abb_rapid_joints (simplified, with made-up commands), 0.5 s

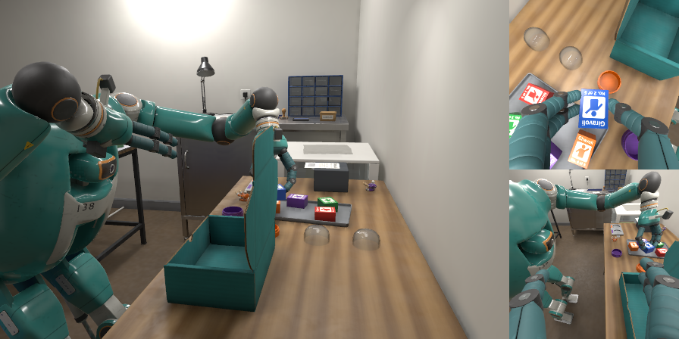R joints 52 67 9 115 132 -86 48, 384 -175 245, -14 88 -46, 99 17 2, 126, tips 0 -75 146, 12 74 147, -12 74 147. L joints 84 52 -35 95 -100 87 -98, 591 103 100, 22 -41 -89, -88 -47 0, 35, tips 0 26 145, 12 -26 146, -12 -26 146. Torso joints 394. Base. Camera 772 -741 363, -26 93 -24, 96 26 -2
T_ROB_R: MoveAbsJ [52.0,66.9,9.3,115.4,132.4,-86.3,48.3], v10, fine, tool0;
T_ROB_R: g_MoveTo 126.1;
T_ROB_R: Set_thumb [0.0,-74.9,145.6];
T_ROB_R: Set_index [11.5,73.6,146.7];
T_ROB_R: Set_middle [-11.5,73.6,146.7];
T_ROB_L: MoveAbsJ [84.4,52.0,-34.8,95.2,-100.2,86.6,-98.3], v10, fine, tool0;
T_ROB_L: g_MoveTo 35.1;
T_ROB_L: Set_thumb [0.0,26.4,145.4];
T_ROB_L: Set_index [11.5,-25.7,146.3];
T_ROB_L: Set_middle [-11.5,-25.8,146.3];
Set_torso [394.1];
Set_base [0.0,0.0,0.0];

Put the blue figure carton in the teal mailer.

T_ROB_L: MoveAbsJ [92.9,39.9,-40.8,94.8,-101.1,88.0,-94.4], v300, fine, tool0;
T_ROB_L: g_MoveTo 20.4;
T_ROB_L: Set_thumb [0.0,17.4,143.3];
T_ROB_L: Set_index [11.5,-19.9,145.0];
T_ROB_L: Set_middle [-11.5,-20.0,145.0];
